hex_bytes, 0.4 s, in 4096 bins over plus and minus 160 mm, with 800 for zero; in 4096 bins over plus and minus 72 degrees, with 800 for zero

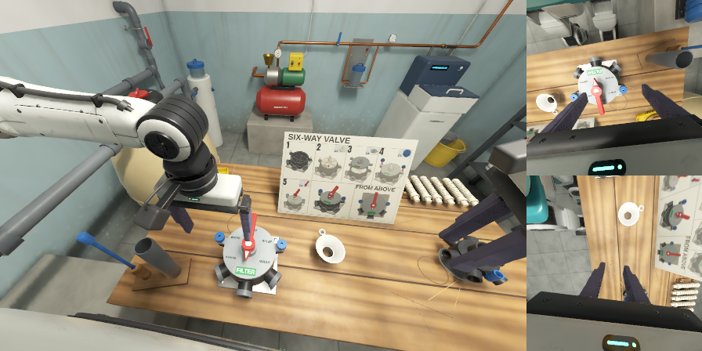R 335 307 119, 0 100 0, 34 0 94, 42. L -103 370 186, 0 100 1, -99 0 14, 126. Base. Head 9 46. Camera 585, 0 72 69, 100 0 0

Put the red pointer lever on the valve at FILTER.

800800800800800800ABC8A08AF77E8047FF800000800800800800800
